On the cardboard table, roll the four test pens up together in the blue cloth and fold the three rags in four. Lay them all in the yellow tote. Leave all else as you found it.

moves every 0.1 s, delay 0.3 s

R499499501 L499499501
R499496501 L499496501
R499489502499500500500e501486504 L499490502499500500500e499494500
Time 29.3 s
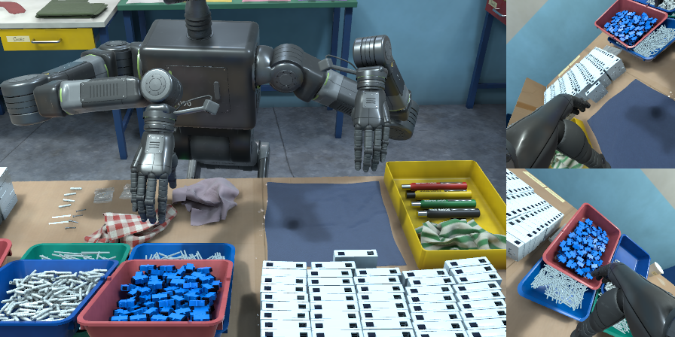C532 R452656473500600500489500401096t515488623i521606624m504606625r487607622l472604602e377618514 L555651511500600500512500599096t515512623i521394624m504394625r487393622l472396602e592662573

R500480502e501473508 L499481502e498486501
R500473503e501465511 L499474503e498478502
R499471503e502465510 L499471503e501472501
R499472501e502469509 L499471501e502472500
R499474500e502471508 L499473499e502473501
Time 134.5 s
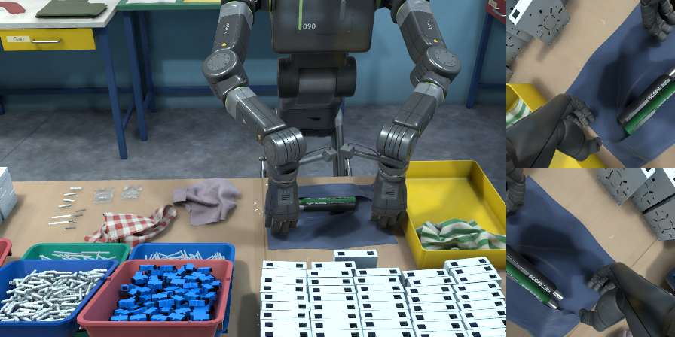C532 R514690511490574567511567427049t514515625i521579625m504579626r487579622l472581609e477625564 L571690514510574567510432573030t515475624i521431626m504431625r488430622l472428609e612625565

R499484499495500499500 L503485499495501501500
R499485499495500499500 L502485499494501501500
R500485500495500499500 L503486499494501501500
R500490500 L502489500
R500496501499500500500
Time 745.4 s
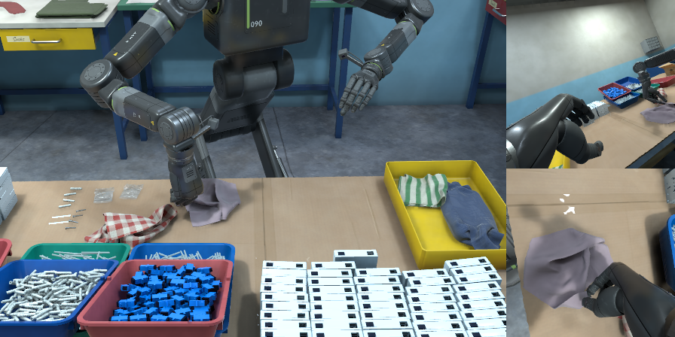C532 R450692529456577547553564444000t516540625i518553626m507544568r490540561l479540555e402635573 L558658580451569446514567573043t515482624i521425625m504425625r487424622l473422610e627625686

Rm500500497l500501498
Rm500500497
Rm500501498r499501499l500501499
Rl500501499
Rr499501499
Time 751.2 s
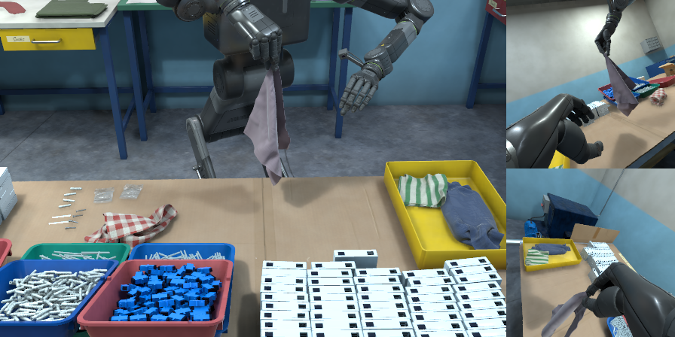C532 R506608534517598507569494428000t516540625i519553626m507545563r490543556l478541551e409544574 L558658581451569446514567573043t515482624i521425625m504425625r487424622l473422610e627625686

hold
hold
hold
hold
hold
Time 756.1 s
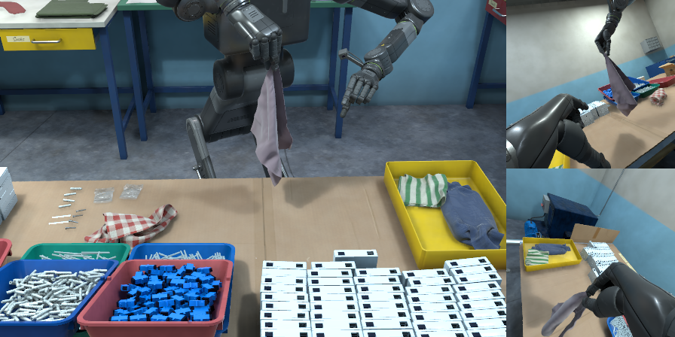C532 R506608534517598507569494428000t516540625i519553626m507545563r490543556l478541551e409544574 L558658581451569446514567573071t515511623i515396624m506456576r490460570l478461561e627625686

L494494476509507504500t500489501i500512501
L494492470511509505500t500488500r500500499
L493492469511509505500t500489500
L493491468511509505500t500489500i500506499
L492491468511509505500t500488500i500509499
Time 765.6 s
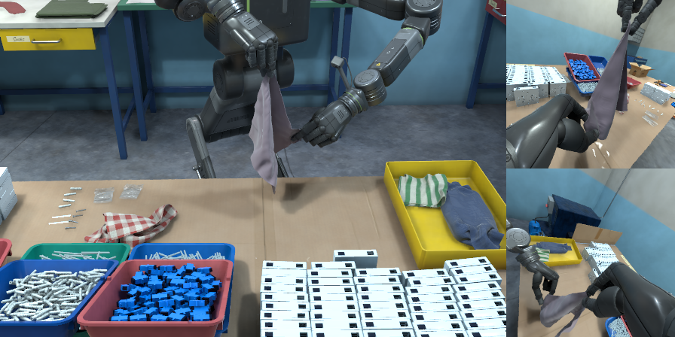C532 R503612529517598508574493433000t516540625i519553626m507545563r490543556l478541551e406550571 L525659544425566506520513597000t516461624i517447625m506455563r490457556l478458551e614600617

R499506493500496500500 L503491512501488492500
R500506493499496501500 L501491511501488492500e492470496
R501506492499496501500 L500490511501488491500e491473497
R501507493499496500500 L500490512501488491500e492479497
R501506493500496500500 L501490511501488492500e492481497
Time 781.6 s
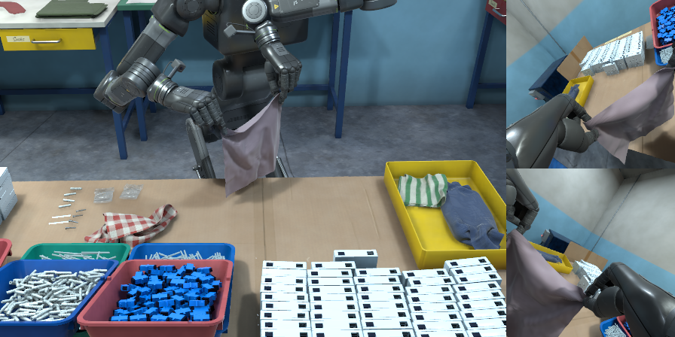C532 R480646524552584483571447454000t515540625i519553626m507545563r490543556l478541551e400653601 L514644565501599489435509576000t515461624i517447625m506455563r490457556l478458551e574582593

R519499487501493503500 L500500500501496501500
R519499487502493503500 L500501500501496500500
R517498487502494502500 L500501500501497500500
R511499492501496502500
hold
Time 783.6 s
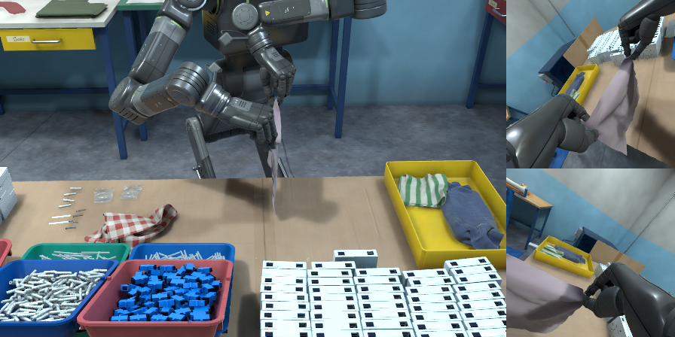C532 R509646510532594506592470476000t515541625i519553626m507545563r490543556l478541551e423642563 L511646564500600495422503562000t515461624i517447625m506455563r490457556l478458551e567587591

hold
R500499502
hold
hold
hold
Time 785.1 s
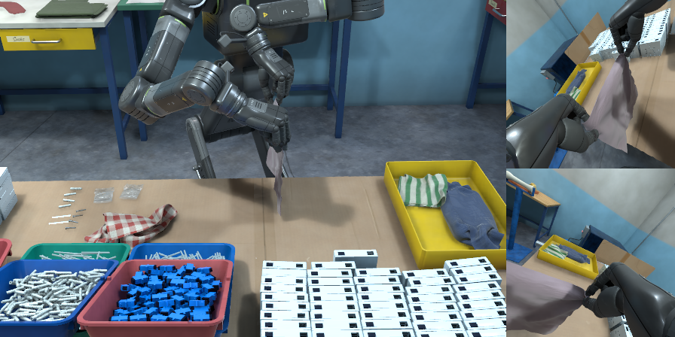C532 R511646509530595508594472478000t515541625i519553626m507545563r490543556l478541551e428641560 L510647564500600496421503561000t515461624i517447625m506455563r490457556l478458551e566588591

R514511501501497507500 L514511501502499504500
R515511501501497507500 L514511502502499504500
R515511502501498507500 L514511502502499503500
R514510502500499506500 L513511501502499502500
R514509502500500505500 L514510501501499502500
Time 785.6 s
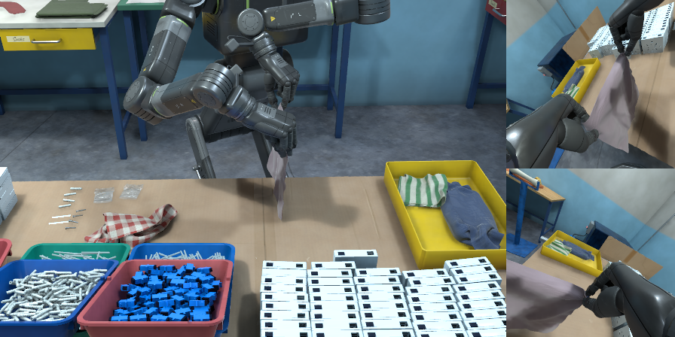C532 R516651509520597510597482482000t515541625i519553626m507545563r490543556l478541551e433639557 L515652564495600499420497560000t515461624i517447625m506455563r490457556l478458551e573591592

R514510502500500505500 L514510502501498502500e516511505
R515510502501500506500 L515510502501498502500e514510505
R516509501501500506500 L515510501501498502500e513502505
R515509501501501505500 L515510501501499501500e513498505
R515509502500501505500 L514509502
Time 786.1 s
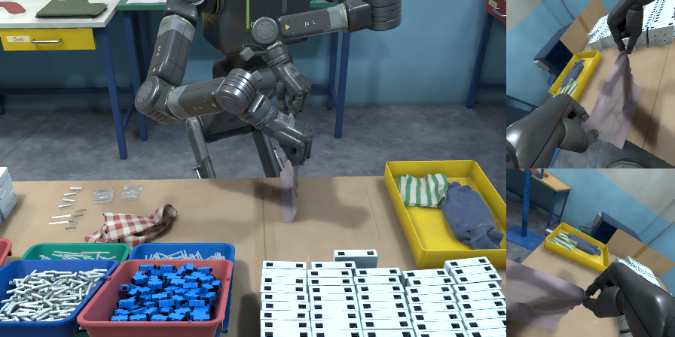C532 R522657509511599512598491482000t515541625i519553626m507545563r490543556l478541551e441638555 L521657564492600501419493558000t515461624i517447625m506455563r490457556l478458551e580595594

R515510502500500505500 L514509502
R515509502500500505500 L514510502500499501500
R515509502501500505500 L515510502
R515509502501500505500 L515510501
R515509501500500505500 L515509501
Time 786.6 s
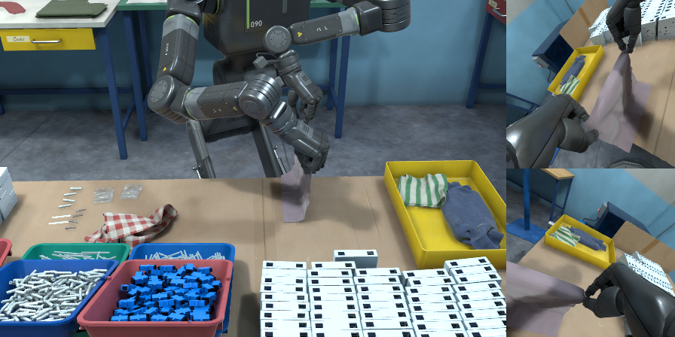C532 R530662509502599513598500481000t515541625i519553626m507545563r490543556l478541551e449637553 L529663564490600502418491557000t515461624i517447625m506455563r490457556l478458551e586596596

R516509502500500505500 L514509502501499501500
R515509502500500504500 L514509502
R516509502500500504500 L515510502501500501500
R515509501500500503500 L516509501501500501500
R516509502500500502500 L515509501501500502500
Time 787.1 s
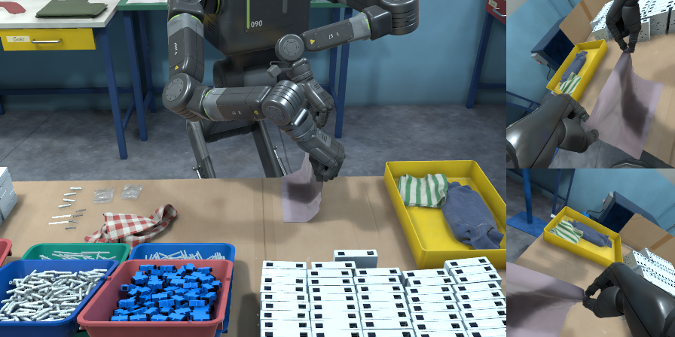C532 R537668509493599515598509482000t515541625i519553626m507545563r490543556l478541551e458635552 L536668564489599503417489555000t515461624i517447625m506455563r490457556l478458551e592599600

R515508502500500502500 L515509501501500502500
R515508502500500502500 L515509502501500502500e513501509
R515508501500500502500 L515509502501500502500
R515509502500500502500 L515509501501500502500
R515509502500500502500 L515509501501500502500
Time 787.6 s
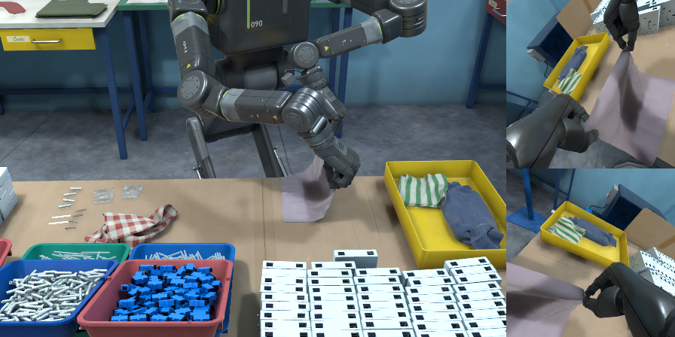C532 R545673510489598516597514482000t515541625i519553626m507545563r490543556l478541551e467633553 L544674565486599505418486555000t515461624i517447625m506455563r490457556l478458551e599601604

R514509502 L515508501
R514508501500500501500 L515508501
R514508501 L514509501
R515508501 L514509501
R513508502 L513508502
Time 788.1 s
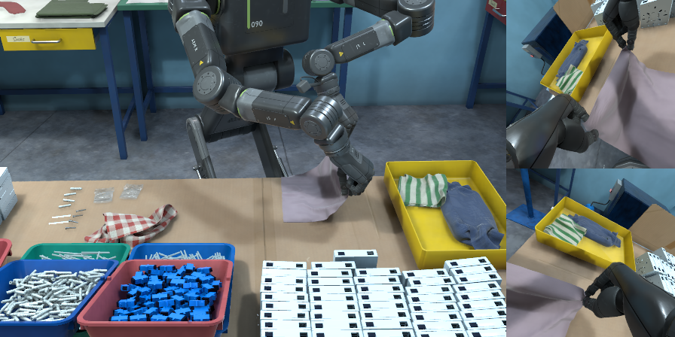C532 R552678510486598517597517482000t515541625i519553626m507545563r490543556l478541551e477631554 L551679565484598506418483555000t515461624i517447625m506455563r490457556l478458551e605603609

R508504502 L509505502
hold
hold
R499499500
hold
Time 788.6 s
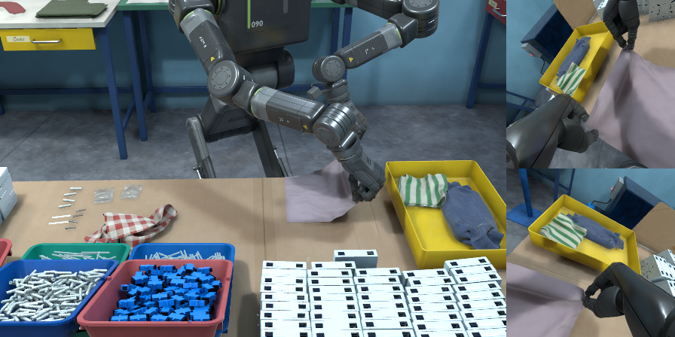C532 R558681510485598516597517482000t515541625i519553626m507545563r490543556l478541551e483629556 L557682565484598506418483555000t515461624i517447625m506455563r490457556l478458551e608604612

hold
hold
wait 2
L499499500
R498499501 L498499500
hold
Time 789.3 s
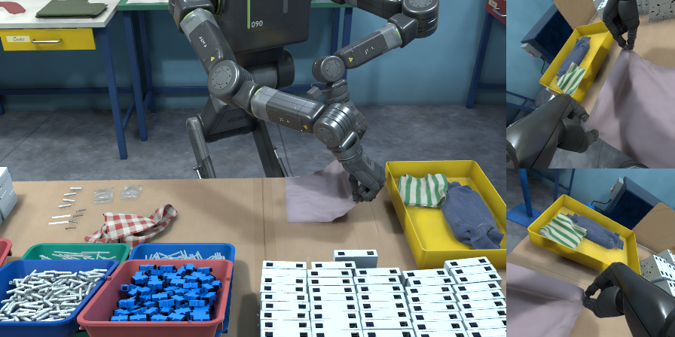C532 R558681510486598516597517482000t515541625i519553626m507545563r490543556l478541551e483629556 L557682565484598506418483555000t515461624i517447625m506455563r490457556l478458551e608604612

hold
hold
R493495502499500494500 L493495502497500496500
R486492504499501489500 L486492504494500491500e483495484
R480492504499501487500 L481491505494501489500
R480493504498500488500 L481493504494503490500
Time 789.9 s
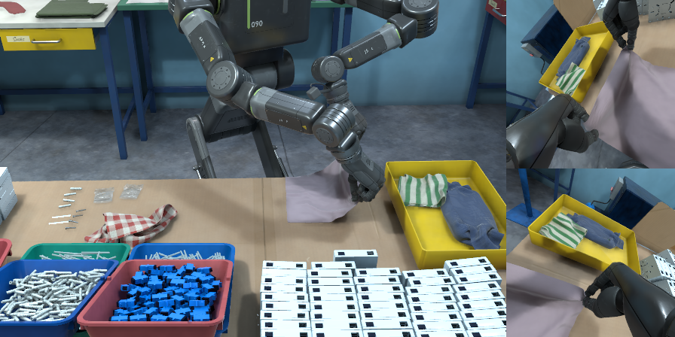C532 R557681510488598516597515482000t515541625i519553626m507545563r490543556l478541551e481631555 L556682565485599505418485555000t515461624i517447625m506455563r490457556l478458551e607604611

R481495504498500490500 L482495504494504492500
R482496504499500491500 L482497504494504492500
R482498503499500491500 L482498505495503493500
R481500503499500491500 L482500504495504493500
R481501503499500492500 L482501504495504493500
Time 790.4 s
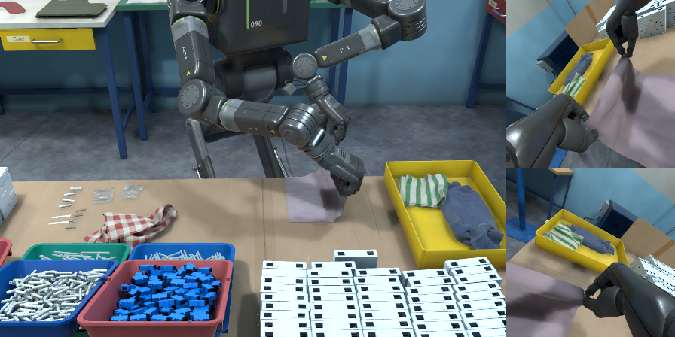C532 R547678512510599512598493481000t515541625i519553626m507545563r490543556l478541551e462642557 L546679567503600493420507560000t515461624i517447625m506455563r490457556l478458551e596604602

R482502503499500492500 L482502504495504493500
R483504503499500492500 L483503504495504494500
R483505503498500493500 L484505504495504494500
R484506503498500493500 L485507503495505495500e484519497
R484508502499500493500 L486508503495505495500e486525500
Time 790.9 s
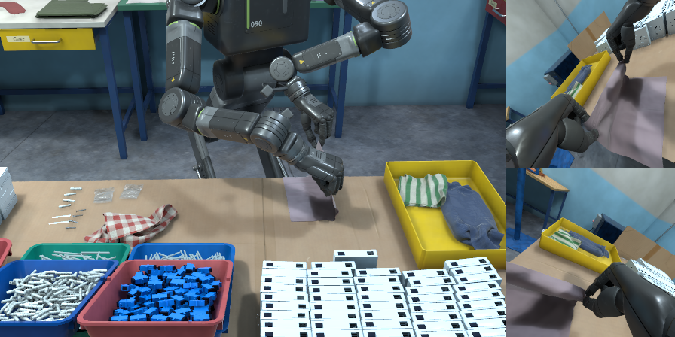C532 R539680513524597510596478481000t515541625i519553626m507545563r490543556l478541551e450649562 L538680568514598484426521564000t515461624i517447625m506455563r490457556l478458551e585607597

R485509502499500493500 L486509504495504495500e487528502
R485509502499500493500 L486509503494504495500e485525502
R486509503499499493500 L487509503495504495500
R486510502499500494500 L488510503495504495500e480508497
R487512502499500494500 L488511503495504496500e477503495
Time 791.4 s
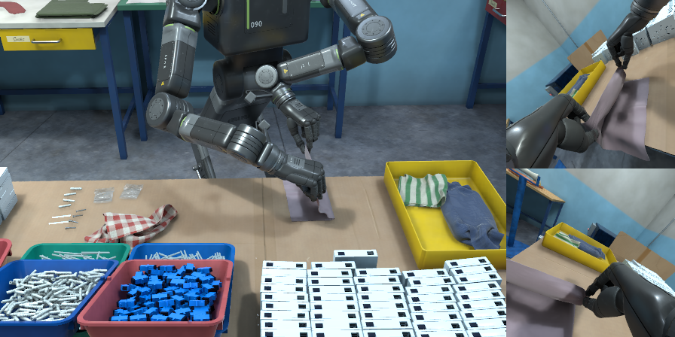C532 R532684514535593508593467482000t515541625i519553626m507545563r490543556l478541551e441655569 L531684568520595474433532567000t515461623i517447625m506455563r490457556l478458551e576619596

R488511502499500494500 L488511502495504496500e478501495
R492507502 L493507502e485501497
hold
hold
hold
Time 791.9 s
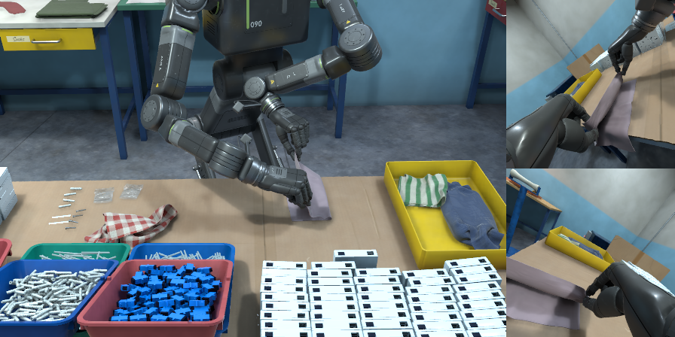C532 R526689514544590506589457483000t515541625i519553626m507545563r490543556l478541551e437658574 L525690569525591466440542568000t515461623i517447625m506455563r490457556l478458551e566621595

hold
R501499501
R502499501 L501499502
hold
hold
hold
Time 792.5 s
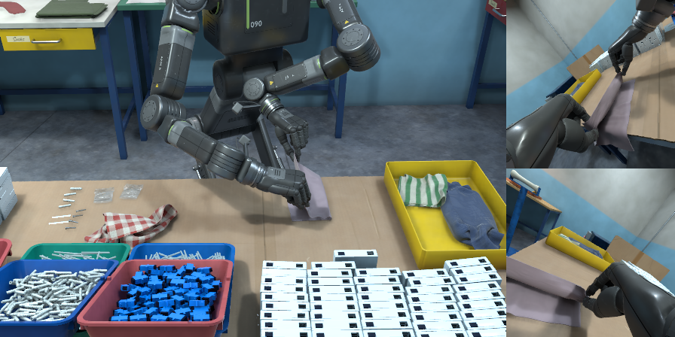C532 R526689514544590506589458483000t515541625i519553626m507545563r490543556l478541551e437658574 L525690569525591466440542568000t515461623i517447625m506455563r490457556l478458551e567621595

R499501501 L497502501500501500500
R498504501499499499500 L494505500500502500500e497509503
R498507501 L492507500500502500500e496513504
R498507501499499499500 L492507501500502500500e496513504
R498506501500499500500 L492507501499503500500e496511504
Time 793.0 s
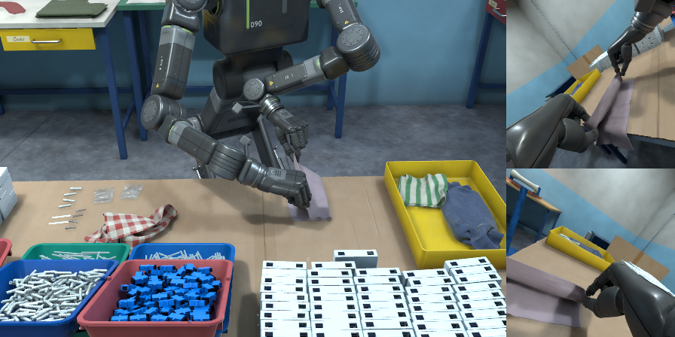C532 R525690514544589506589457484000t515541625i519553626m507545563r490543556l478541551e437659574 L524691569524591466441542569000t515461623i517447625m506455563r490457556l478458551e566622595

R498506501500498500500 L492507500499503500500e496511504
R499506501 L492507500499503500500e496511504
R499506502499499499500 L493506501500502500500e497510504
R499503501 L495503501e498506503
hold
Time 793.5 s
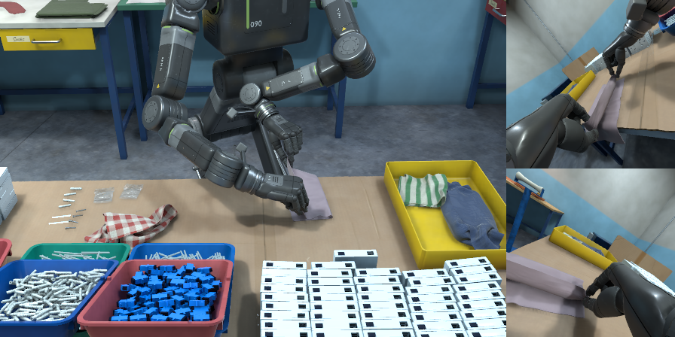C532 R524694514545589507589456486000t515541625i519553626m507545563r490543556l478541551e438659575 L520695569523590464445543572000t515461623i517447625m506455563r490457556l478458551e564628597

hold
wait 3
R498499501499500496500 L500499501500501500500
R496500501499500491500 L499499501e502505503
R494501502499500488500 L498499501500502500500e503508504
R494501502499500488500 L498500502e503508505
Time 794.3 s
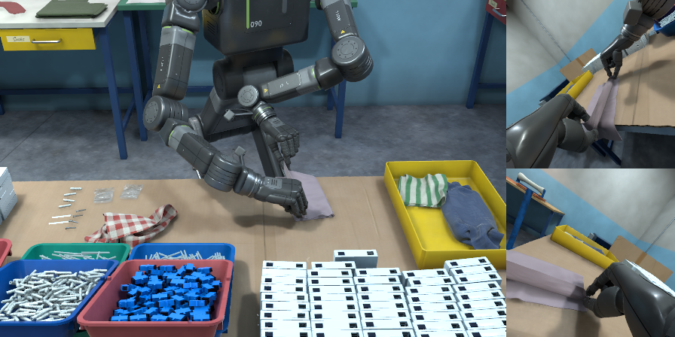C532 R524695514547588506588454487000t515541625i519553626m507545563r490543556l478541551e438660576 L519696569523591464445542572000t515461623i517447625m506455563r490457556l478458551e564630598

R494501501498500488500 L498500501499502500500e502507504
R495500501498499488500 L498499501e502507504
R496501501498499488500 L498499501500501500500e502507504
R496500500499500489500 L499499501500501500500e502505504
R497500501499500493500 Le502503502
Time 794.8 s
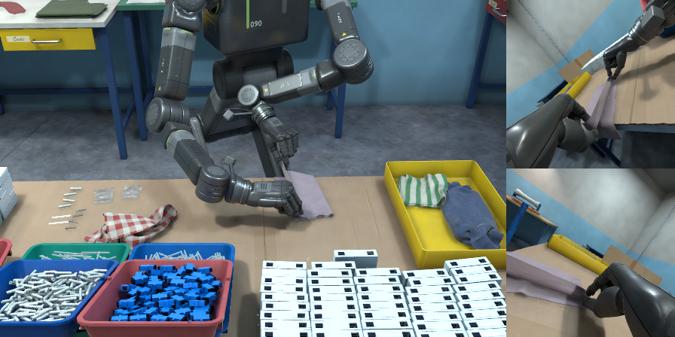C532 R522696514563578504577438488000t515541625i519553626m507545563r490543556l478541551e440663581 L518696569522590463447543574000t515461623i517447625m506455563r490457556l478458551e565634600

hold
hold
R501499501500500500500 L500498501
hold
hold
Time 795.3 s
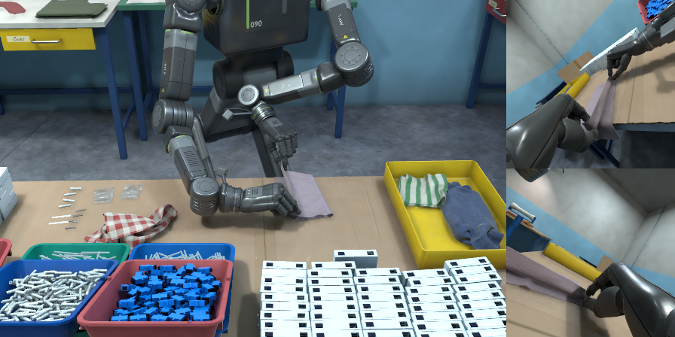C532 R520696514572569503569428490000t515541625i519553626m507545563r490543556l478541551e442664582 L517696569522590463448543574000t515461623i517447625m506455563r490457556l478458551e566635601

hold
R502497500t501513495i500486494m500500501r500500501l500500501 L501498500500500501500t501490497i501509497m500500501r500500501
R503496500t501508498i500492497m500499505r500499502l500500503 L502497499t500496499i500503499m500500502r500501502l500500502e505504503
R504496500t501497499i498503499m500498508r500499505l501498507 L503497499t500504500i499496500m500501506r500501505l501503505e506506505
R503496500t502498500i500501499m500500506r500498505l500499505 L503498499t500505501i499495501m500501510r500502505l501503507e505506506
R502496500t501492500i498507499m500500506 L501497499t500510501i499490501e503505504
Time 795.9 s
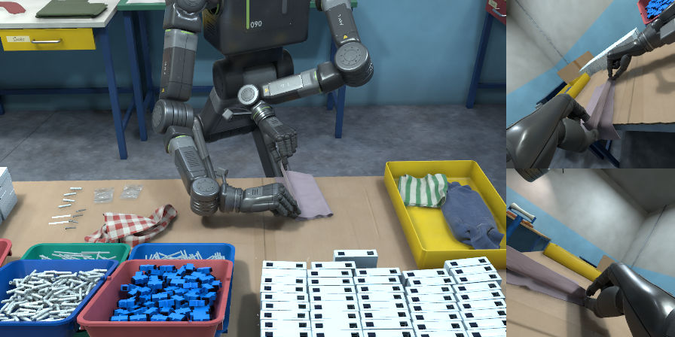C532 R521695514572569503569428490000t513541624i517554626m507545565r490543557l478541552e442664581 L517696568521591463448542574000t515461624i516447625m506455563r490457557l478458551e567636602

R500497501t501496500i499504500m500500504r500500502l500500502 L500498499t500505501i499495501m500500505r500500502l500500504e502506504
R498497501t500493500i499508500m500500502r500500502 L498498501t500506500i499494500m500500502r500500502l500500502e500507504
R496496500t500494500i499506500m500500501r500500502 L496497502t500503500e499507505
R493497500501501501500r500500502l501500501 L494498504500502500500r500500502e498507505
R491497501501502503500r500500502 L492498505500504501500r500500502e500507505
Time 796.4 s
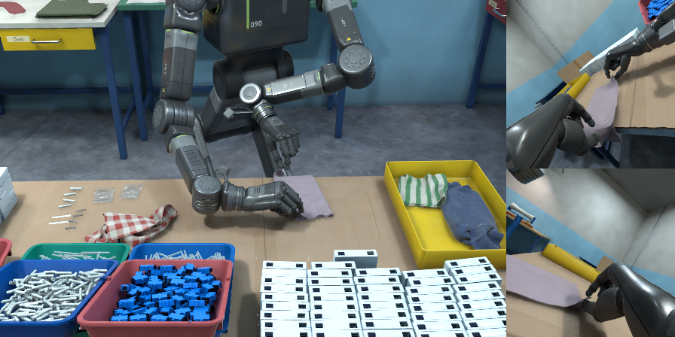C532 R522694514572569503569428490002t515535624i516559625m507544574r490541562l478540558e442664581 L517695568521591464448542574007t515469625i515438626m506456574r490459562l478461559e569639604

R490496501501503506500l500499501 L491496505500507502500e503507505
R491493500501504509500r500499501l500499501 L490493506500509502500r500501501e507507506
R491488499502505511500r500499501 L490488506501511502500r500501501e511505507
R492482500502506511500 L491482506501512503500e514502507
R494474500502506512500 L492475504501513503500e518500507
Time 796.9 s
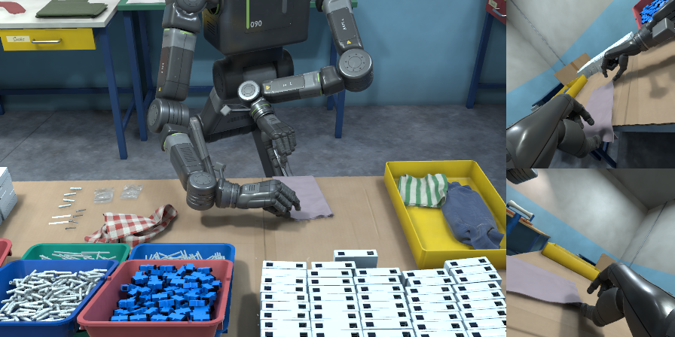C532 R517693514568573502572432486010t515529624i515564625m507544574r490541565l478539559e436664583 L513694569517591463452541578011t515471625i515436626m506456574r490459565l478461559e570642607

R496471500503506512500 L494472503501513503500e518496504
R498478500502504508500 L497479502500509502500e513495501
L500491501500504501500
hold
hold
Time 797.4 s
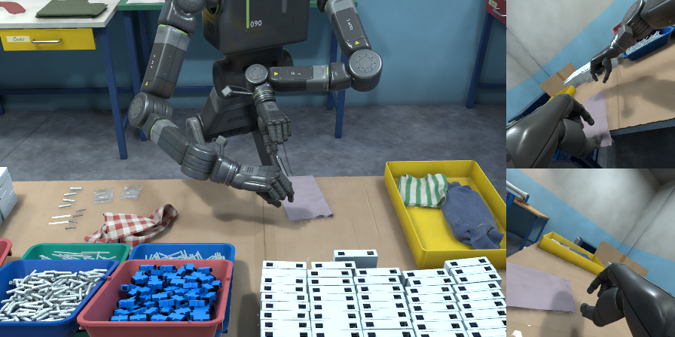C532 R513683513552585499583449476010t515529624i515564625m507544574r490540566l478539560e425658580 L508683571505592462468537587011t515471625i515436626m506456574r490460566l478461559e577642609

hold
B500500499
B496504491
B489512477
B482521460
